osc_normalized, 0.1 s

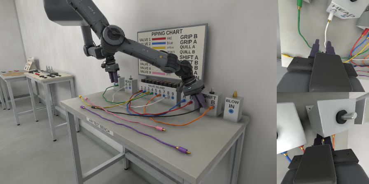R 652 -383 57, 43 -22 -87, 51 -74 44, 13. L 231 71 116, 13 6 -99, 70 -71 4, 27. Base. Camera 217 -1102 344, 15 95 -26, 99 -16 -3

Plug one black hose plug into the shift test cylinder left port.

[-0.023, -0.026, -0.010, -0.011, 0.015, -0.006, 0.99, 0.000, 0.000, 0.000, 0.000, 0.000, 0.000, 0.44, 0.000, 0.000, 0.000]
